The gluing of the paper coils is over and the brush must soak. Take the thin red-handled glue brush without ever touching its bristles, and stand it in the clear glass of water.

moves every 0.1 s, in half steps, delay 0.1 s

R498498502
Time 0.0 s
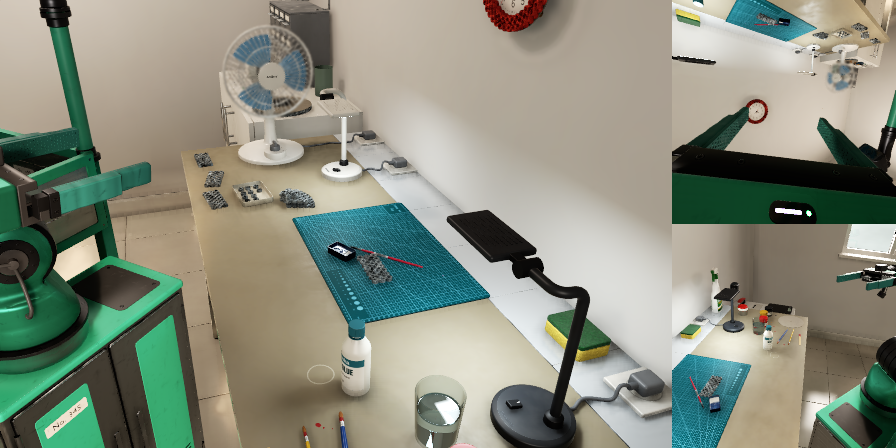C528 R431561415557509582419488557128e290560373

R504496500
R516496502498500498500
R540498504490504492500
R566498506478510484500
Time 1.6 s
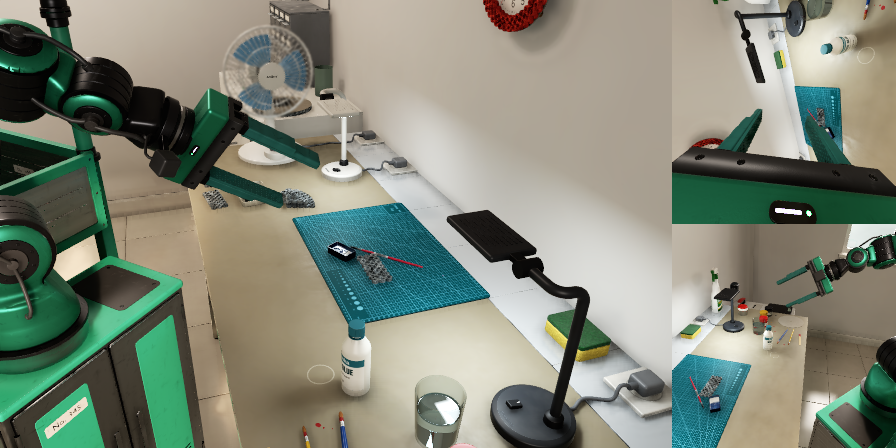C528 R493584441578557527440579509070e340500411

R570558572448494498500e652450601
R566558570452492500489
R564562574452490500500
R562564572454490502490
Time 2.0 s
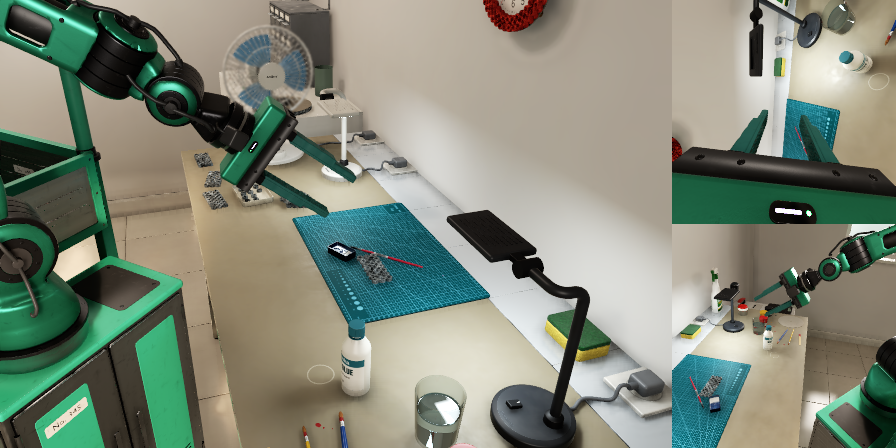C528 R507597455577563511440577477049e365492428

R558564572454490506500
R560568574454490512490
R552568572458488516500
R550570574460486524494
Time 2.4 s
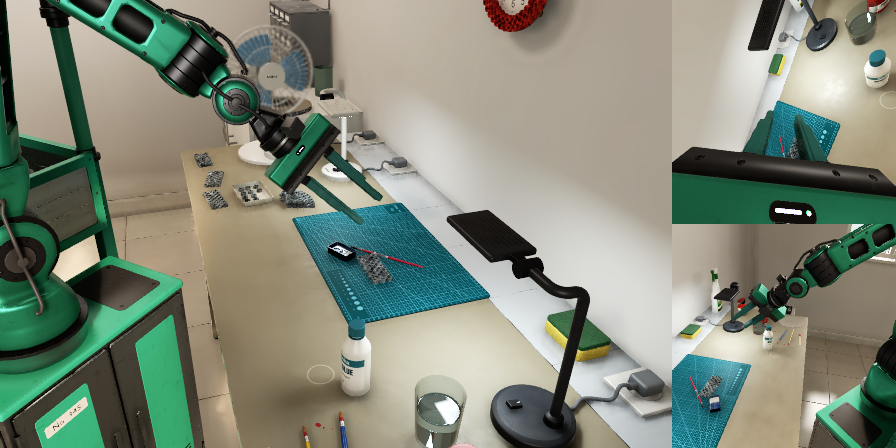C528 R519611469570572496436559450033e388493452

R548572574462482528500e617550628
R546572570466480532497
R544576572470478534500
R542578570474476536500
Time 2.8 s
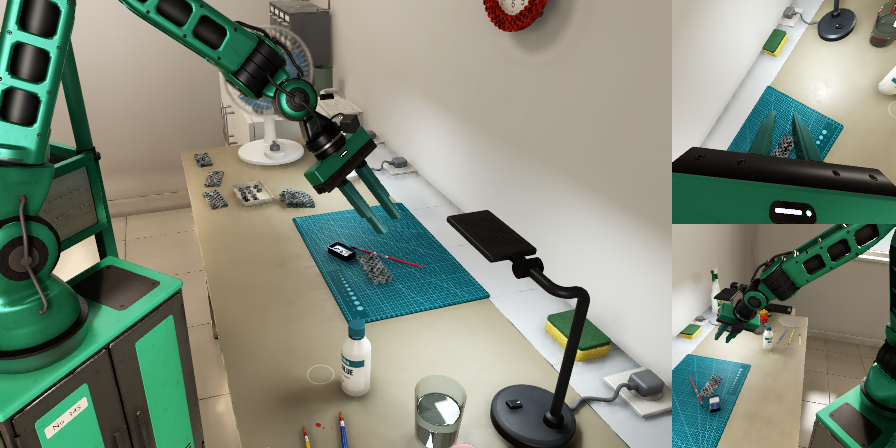C528 R529627483553584486435530431030e407503475

R540582572476474538500
R538582572480470538500
R534578568488472536500
R528572558494476530500
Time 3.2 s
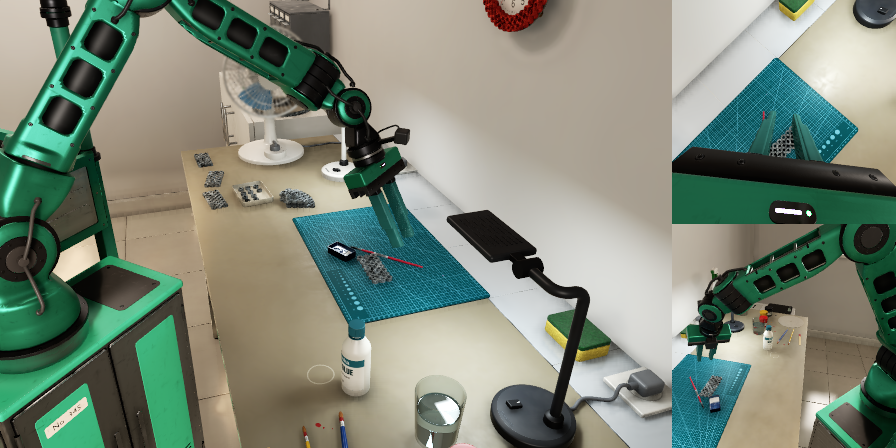C528 R537644497532593484445504416030e426519489

R524562548498482520500
R518548538502490510500
R514536530502496504500
R508522518
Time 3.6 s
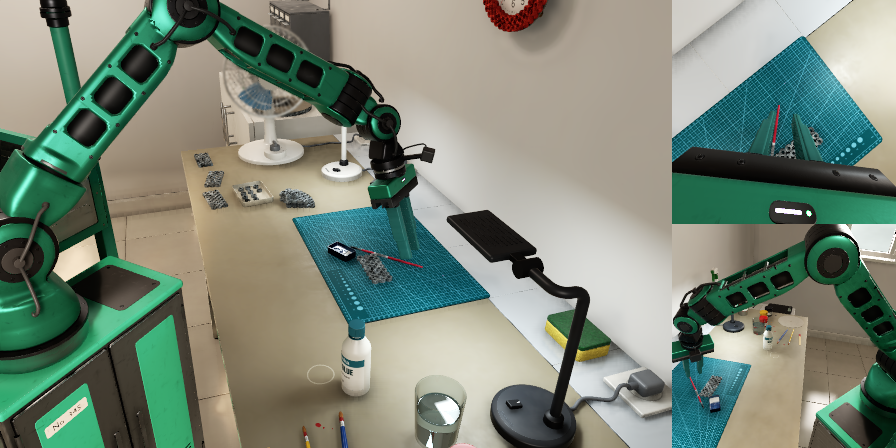C528 R541654504525596485451499413030e437529493

R502512512
hold
hold
hold
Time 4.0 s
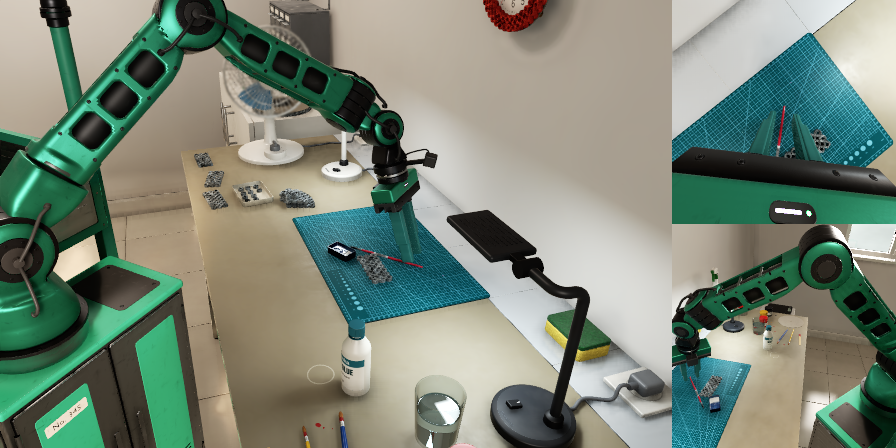C528 R542655505525596485451500413030e438530494

hold
hold
R496496502
hold
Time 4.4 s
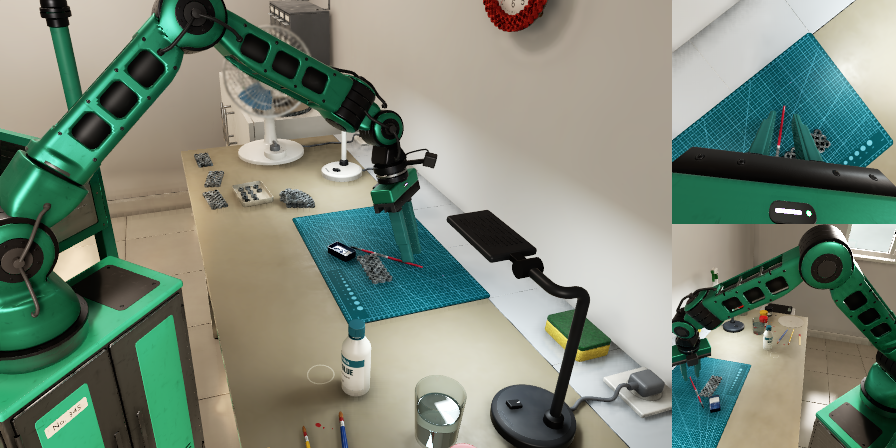C528 R541655505526596485451500413030e437530493

hold
hold
R500502500
R502508502500502500492
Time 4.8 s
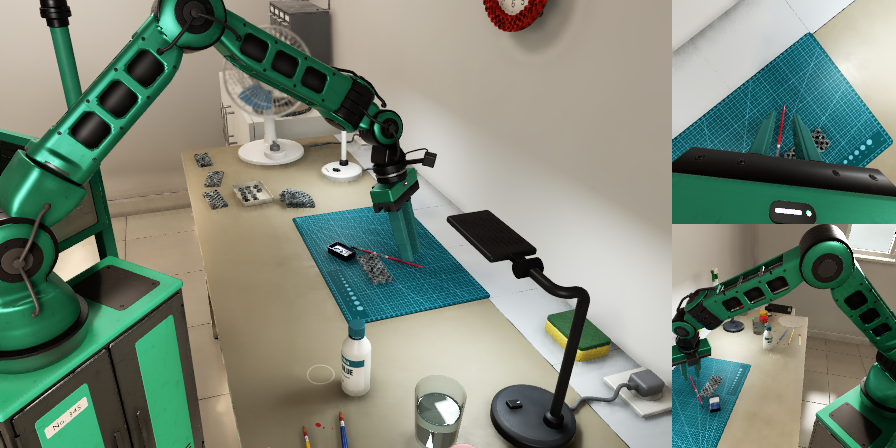C528 R541655505526596485451500413030e437530494

R502516502
R500518502e528530504
R500514500e524526504
R498508502
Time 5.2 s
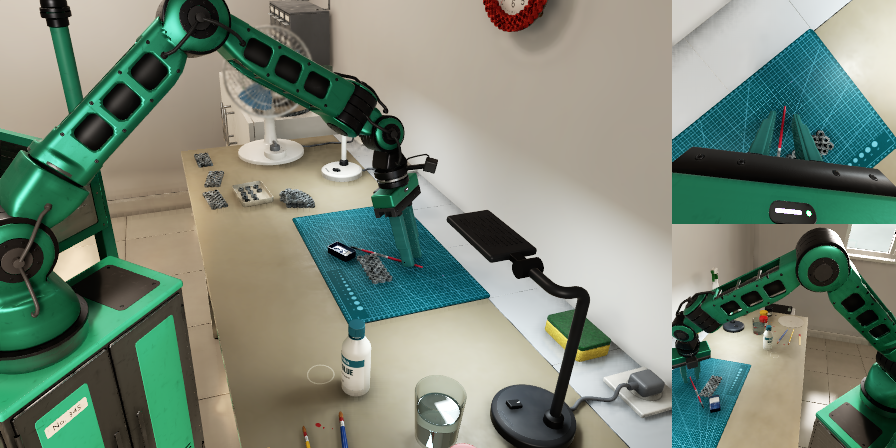C528 R542659505525596485450500413022e439533495

R498504500
hold
hold
R498496500500500500478
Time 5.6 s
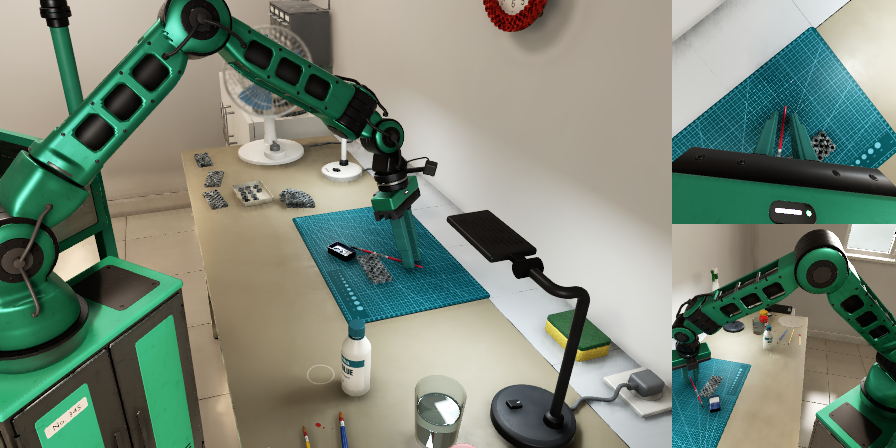C528 R542659505525596485450500413008e439533495

hold
hold
hold
hold
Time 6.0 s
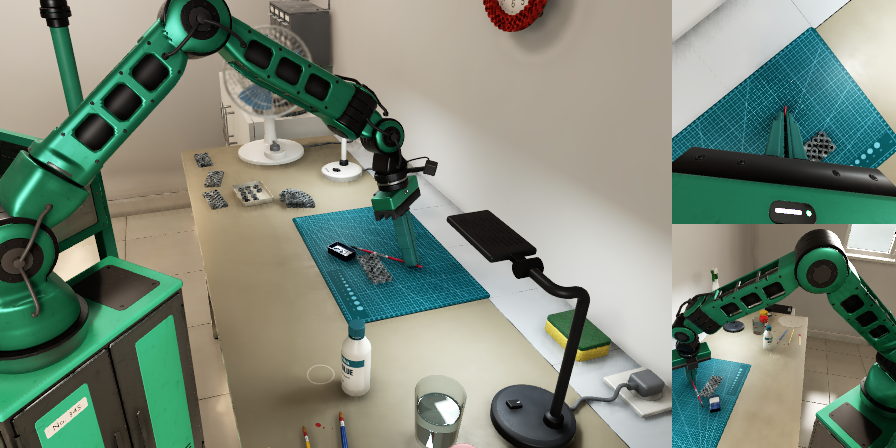C528 R542659505525596485450500413003e439533495

hold
R498488500500500500509
R498472498500498500500
R496446488500488496500
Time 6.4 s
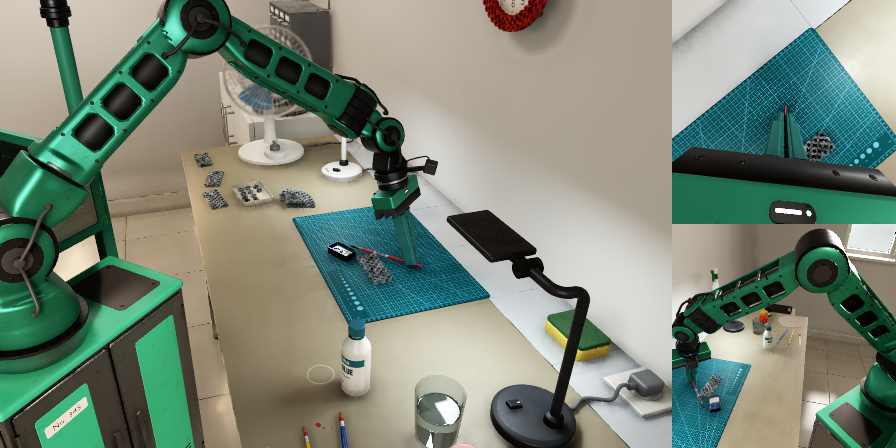C528 R542657505525596485450500413003e438532494

R496428476500474492500
R494412456500452486509
R492412438498434482500
R490418424496430476500
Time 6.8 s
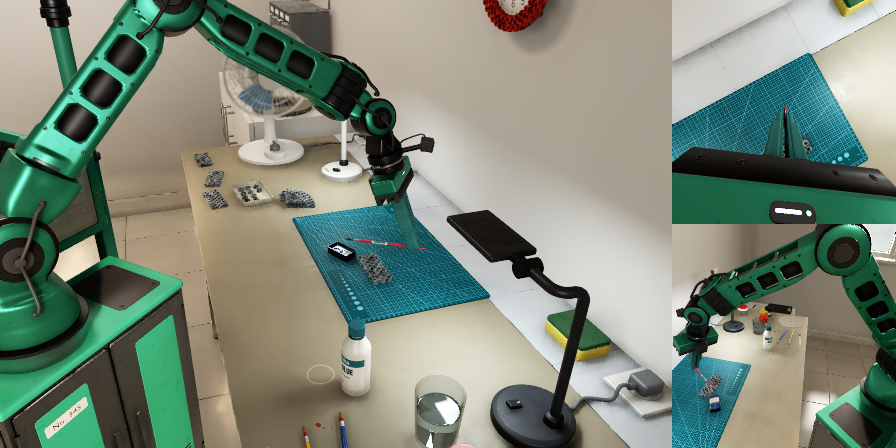C528 R541641497537593495479503402004e428518486

R492428416492432474500e464450436
R494434406490436472500
R494442400488440472500
R496450394486444470500
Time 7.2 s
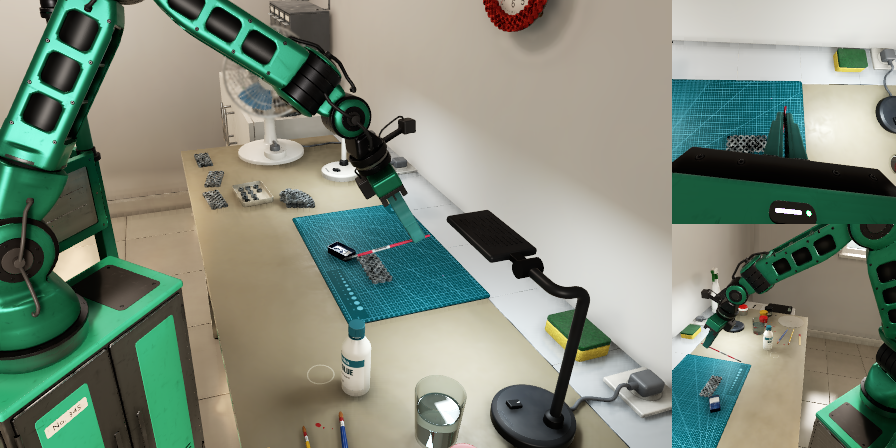C528 R540628478553584510524496403004e417506471

R498458394484446470500
R502466396484450468500
R506470390482452466500
R510476390482454466500e570524448
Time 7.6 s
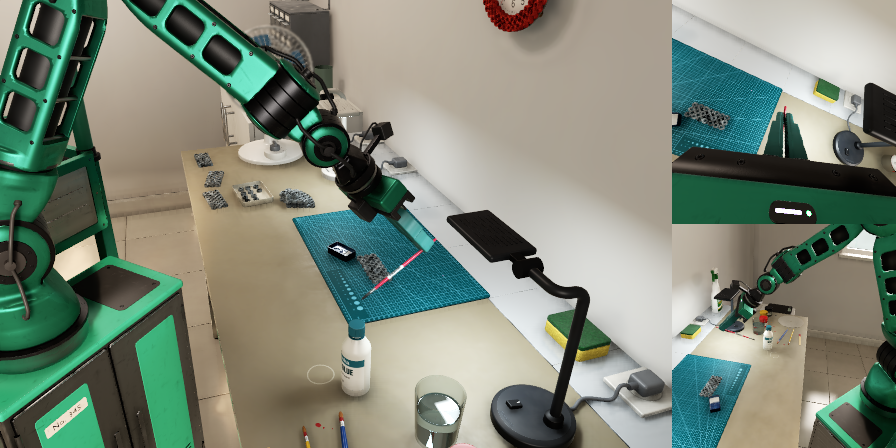C528 R540621455565573522554476420004e416503458

R512484390482456466500e588538446
R516492392482460466500e602550438
R520496394482466468500e608558430
R520502412488476478500
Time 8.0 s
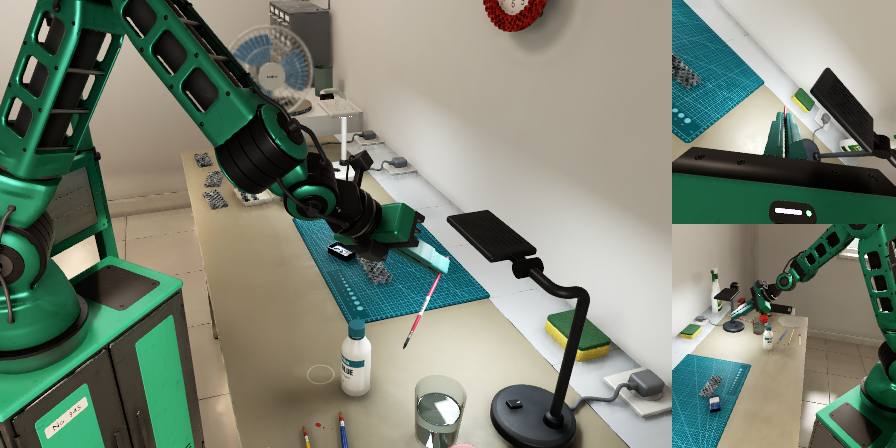C528 R544619433573561532566453441004e429508446

R518504430494486488500
R514502454498494494500
R510502472
R504500490
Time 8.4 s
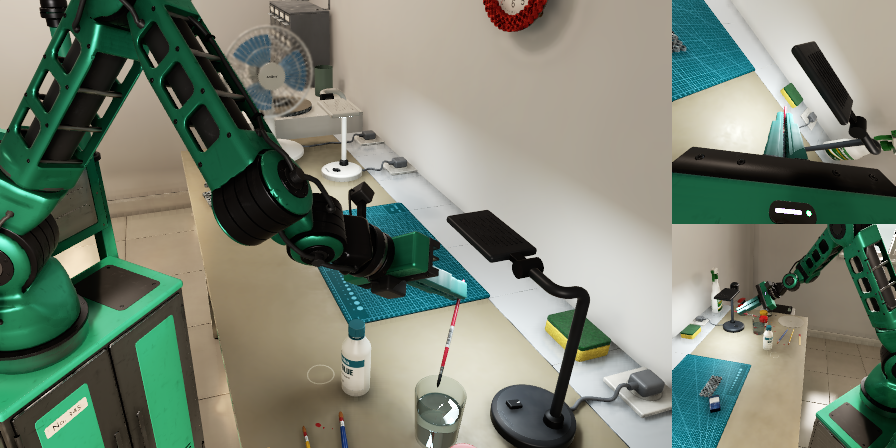C528 R547620422574557536566447447004e437513438

R500500498
hold
hold
R496498498504500498500
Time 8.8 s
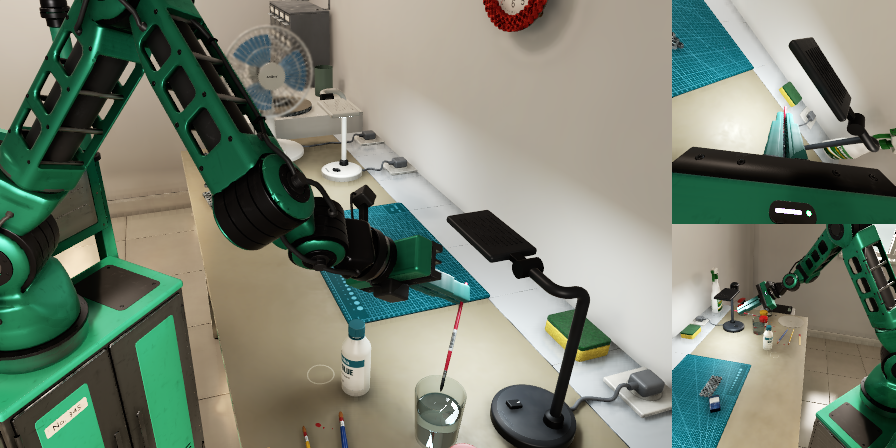C528 R547620421574557536566447447004e437513438

R494500492512500494500
R490502480524500490500
R486504470534500486500e562562404
R482510460540500484500e557572366
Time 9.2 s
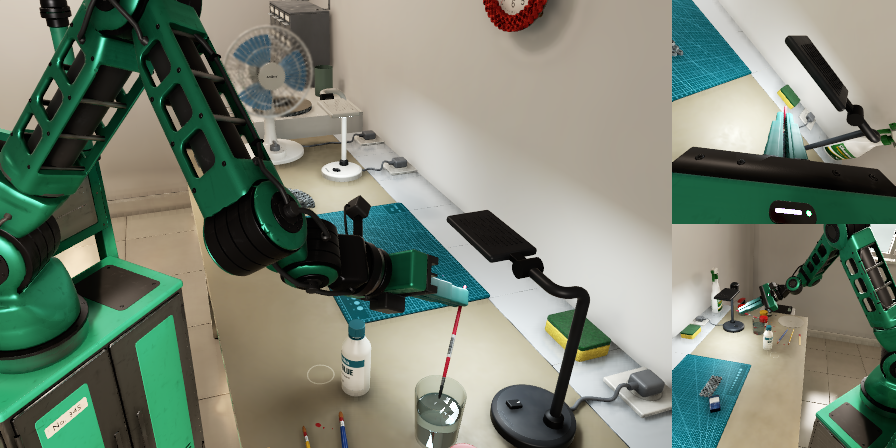C528 R546621418577547542563452439004e442518429

R480512456542500482500e547582344
R480512456540500484500e535588344
R480512458538500484500e521590348
R482512466530498486500e505584364
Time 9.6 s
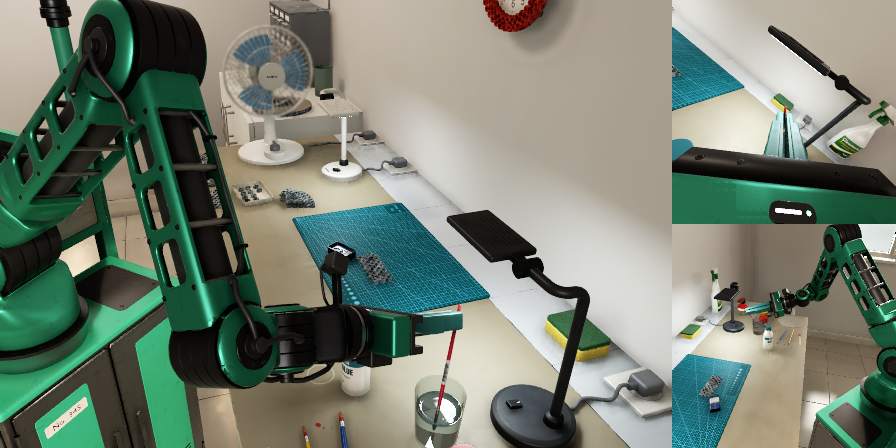C528 R542624409582525552558464427004e445530400

R486510472524498488500e496574382
R490506484516498492500e496558416
R492504490510500496500e502544448
Re508532472
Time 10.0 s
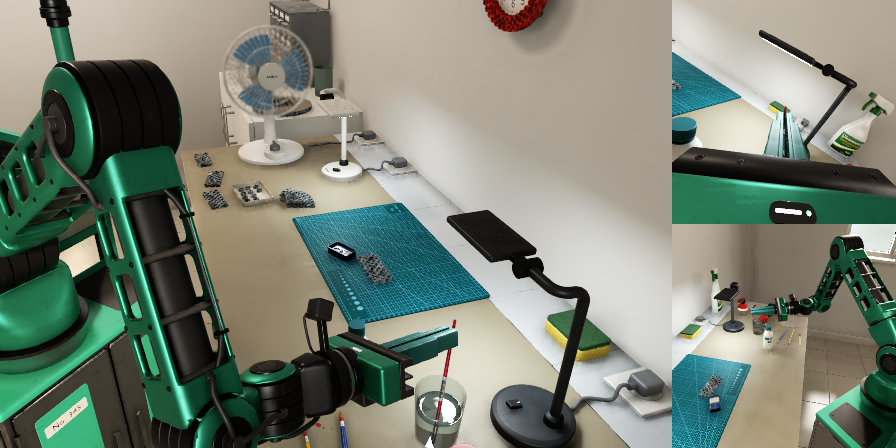C528 R540626404583513555556470423004e442538383

hold
hold
hold
R498498502500500500532
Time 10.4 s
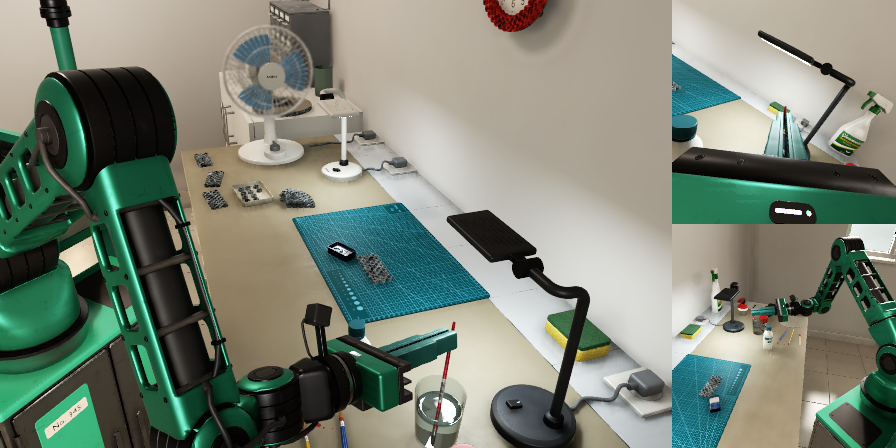C528 R540626404583513555556470423004e442539382

hold
hold
R498498500
hold
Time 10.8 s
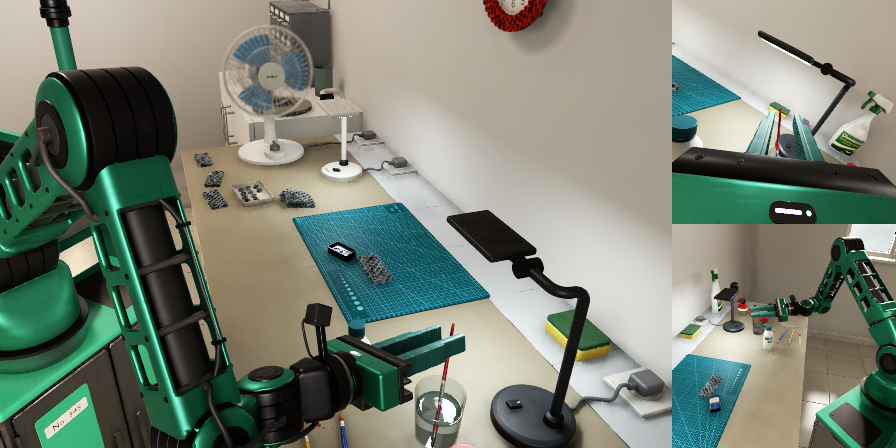C528 R540626404583513555556470423036e442539382

hold
R492498498500500500514
R484496494e498518480
R470490482e478510462
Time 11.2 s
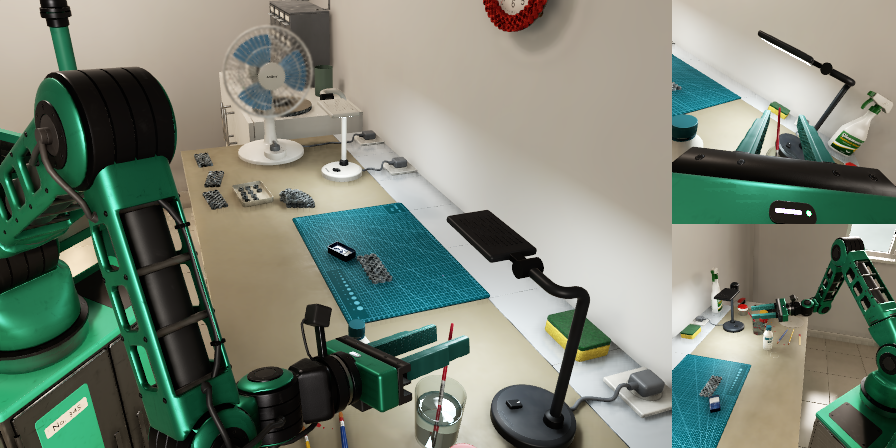C528 R539626403583513555556470423050e441539381

R452484470e456504448
R436474458e434496438
R426464452e414490432
R426456452e408488438
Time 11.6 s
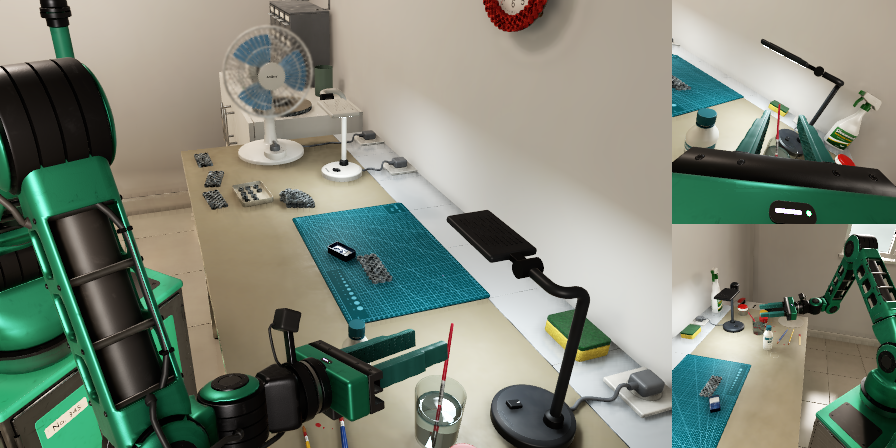C528 R526620395583513555556471422050e425534371

R432456458e414490450
R446462466e432496462
R466474480e462506472
R480484490e486512480
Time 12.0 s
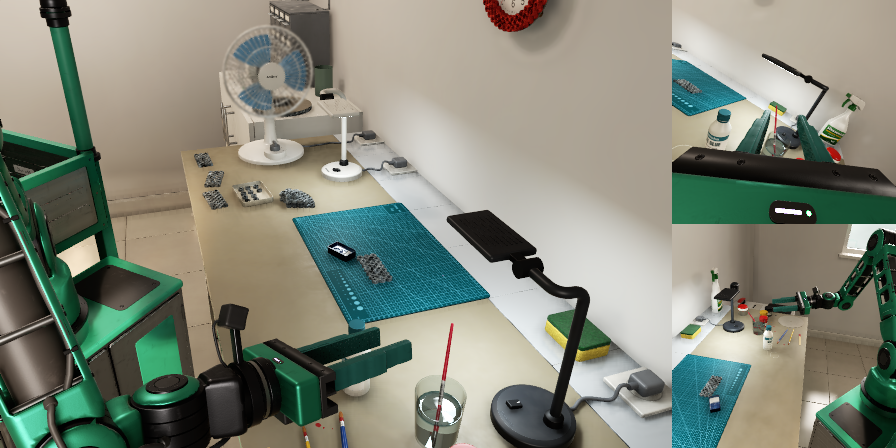C528 R517614389583513555556470423050e408529365

hold
hold
R498498502
hold
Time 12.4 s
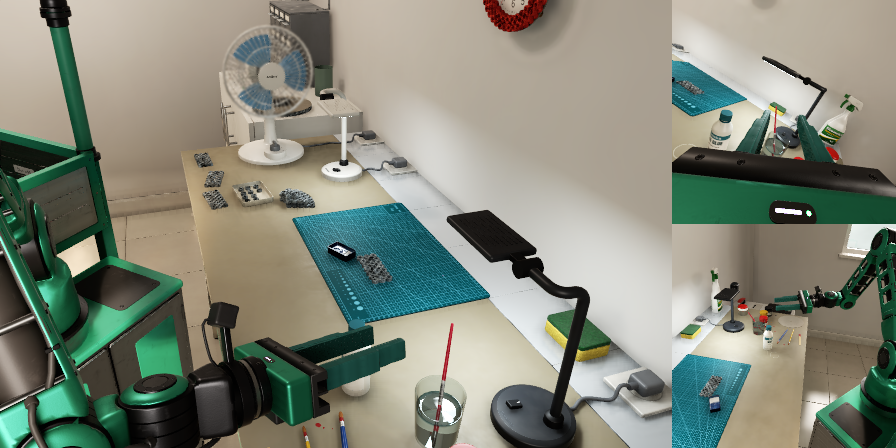C528 R516613388583513555556471423050e407529365

hold
hold
hold
hold
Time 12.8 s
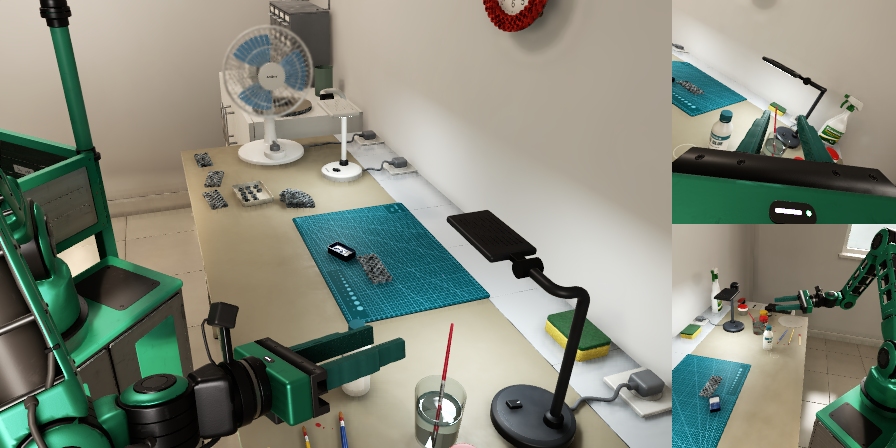C528 R516613388583513555556471423050e407529365

hold
hold
hold
hold
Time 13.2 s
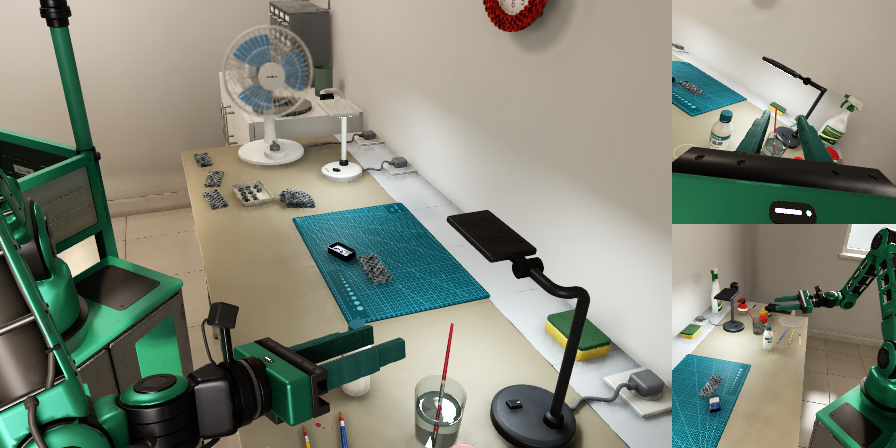C528 R516613388583513555556471423050e407529365

hold
hold
hold
hold
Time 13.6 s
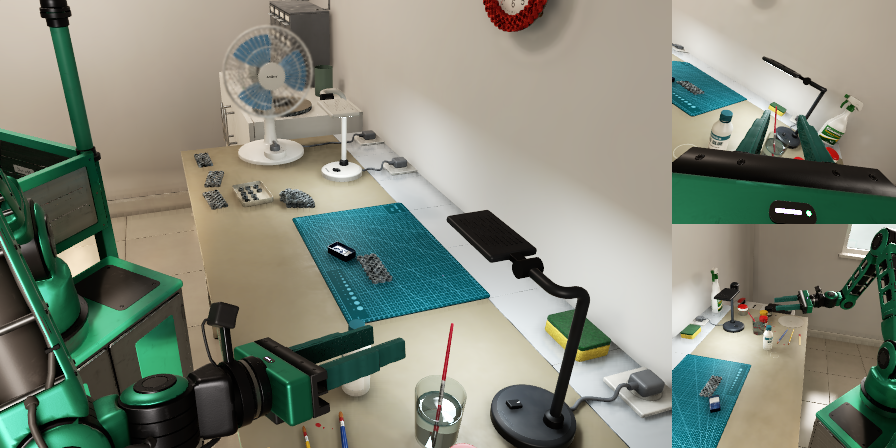C528 R516613388583513555556471423050e407529365

done
